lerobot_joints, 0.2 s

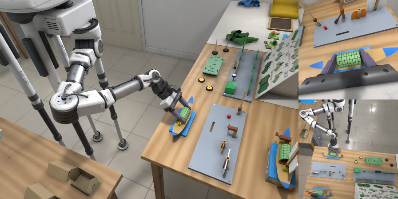R joints 73 87 -105 137 33 -69 -100, 713 -28 57, 70 -2 -71, -4 -100 -1, 69. Torso joints 622. Base. Camera 874 -643 744, -35 64 -68, 91 41 -8
{"j1.pos": 72.8, "j2.pos": 86.7, "j3.pos": -105.1, "j4.pos": 137.2, "j5.pos": 32.5, "j6.pos": -68.8, "j7.pos": -100.2, "grip.pos": 63, "t1.pos": 622.3, "forward.pos": 0.0, "left.pos": 0.0, "turn_left.pos": 0.0}

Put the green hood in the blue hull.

{"j1.pos": 72.8, "j2.pos": 86.7, "j3.pos": -105.1, "j4.pos": 137.2, "j5.pos": 32.5, "j6.pos": -68.8, "j7.pos": -100.2, "grip.pos": 66, "t1.pos": 622.3, "forward.pos": 0.0, "left.pos": 0.0, "turn_left.pos": 0.0}
